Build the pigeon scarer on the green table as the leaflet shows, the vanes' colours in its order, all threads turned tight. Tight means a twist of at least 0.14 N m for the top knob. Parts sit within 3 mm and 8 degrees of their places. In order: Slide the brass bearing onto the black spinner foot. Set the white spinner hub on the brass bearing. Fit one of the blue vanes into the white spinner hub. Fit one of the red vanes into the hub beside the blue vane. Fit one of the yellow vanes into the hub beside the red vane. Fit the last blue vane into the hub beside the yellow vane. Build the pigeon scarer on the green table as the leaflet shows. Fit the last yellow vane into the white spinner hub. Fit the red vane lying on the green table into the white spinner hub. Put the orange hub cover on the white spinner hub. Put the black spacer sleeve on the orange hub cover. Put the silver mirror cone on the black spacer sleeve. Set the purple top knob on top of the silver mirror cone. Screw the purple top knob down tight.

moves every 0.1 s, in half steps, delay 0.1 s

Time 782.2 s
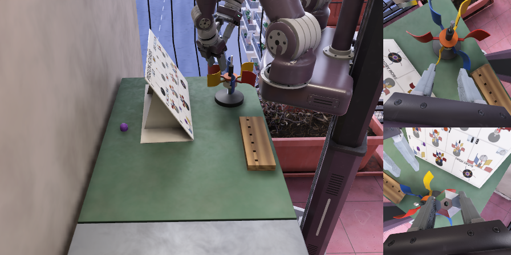C537 R527637571461585463431500572048e570525570 L526647535526592531576500435046e528530495

hold
R518498491500484500500 L495504474500498500500
R541500483500466500500 L487512445502494499500
R559500474500448500500 L477520415504490499500
R569500471500440500500 L469526392503486497500
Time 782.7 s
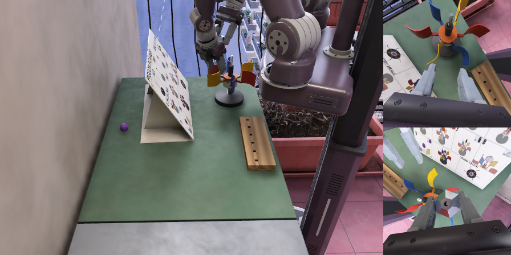C537 R532637569467585458421500561048e571525571 L524649528526591532578501437046e524531490

R560502476500446500500 L462528380503484497500
R545502482499460498500 L457530377501484498500
R524500489501478498500 L450532377501482498500
L445532380503480497500
L439532382503480497500
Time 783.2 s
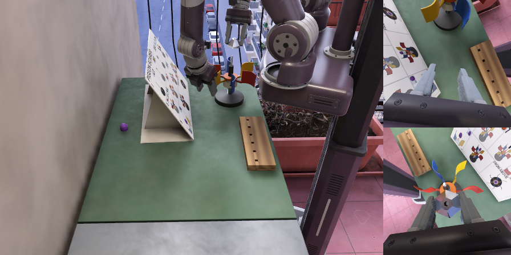C537 R543637565484585449404500530048e571525572 L514656498523589539586500449046e508537468

L430530386504478499500
L419530398506474498500
L407532409505470497500
L394534429505468497500
L382534453508466498500
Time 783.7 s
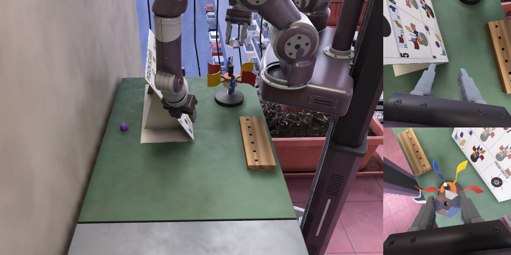C537 R543637565484585450404500530048e571525572 L493664472516586549595500470046e497548443

L373532489510464499500
L371530520510464499500
L379530551508466500500
L387528574509468502500
L398528591509470502500
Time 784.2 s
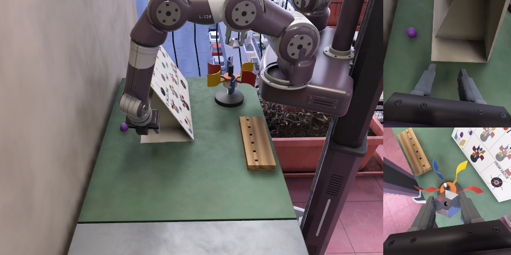C537 R543637565484585450404500530048e571525572 L462673475501581559600499499046e489565444

L409526599507474502500
L420526602507476504500
L433522599507478504500
L451518579505484503500
L469510556503490503500
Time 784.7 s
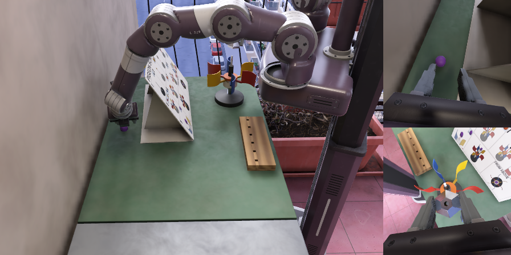C537 R543637565484585450404500530048e571525572 L441681498488578562598499520046e487580458

L485504529502494501500
hold
hold
L501498502501500502500
R502498499
